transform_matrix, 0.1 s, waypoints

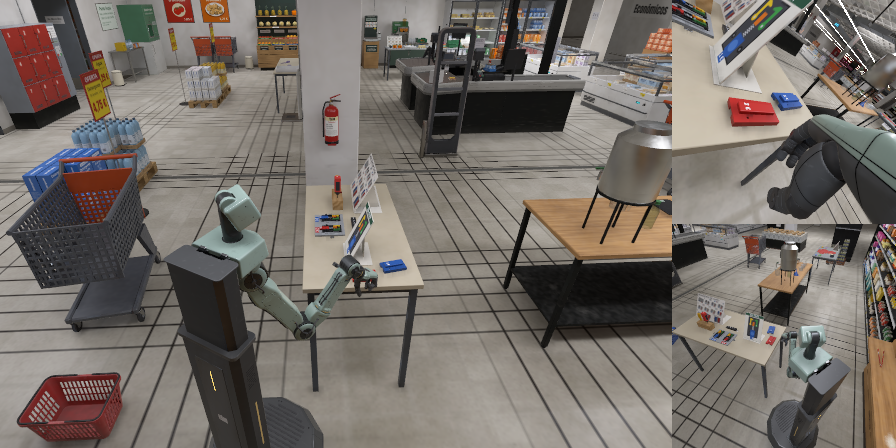R 542 -263 922, 1 0 -100, 96 -29 1, 42, tips 19 25 148, 31 87 150, 8 87 149, -13 49 80. Base. Camera -734 -802 2133, 75 41 -52, 47 -88 0
matrix: 0.286 0.958 0.006 0.542 0.958 -0.286 0.000 -0.263 0.002 0.006 -1.000 0.922; gripper: 0.042; thumb: 0.019 0.025 0.148; index: 0.031 0.087 0.150; middle: 0.008 0.087 0.149; ring: -0.013 0.049 0.080
base: 0.000 0.000 0.000

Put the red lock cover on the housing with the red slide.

matrix: 0.193 0.981 0.006 0.555 0.981 -0.193 0.001 -0.257 0.002 0.006 -1.000 0.930; index: 0.031 0.086 0.150; ring: -0.013 0.049 0.079
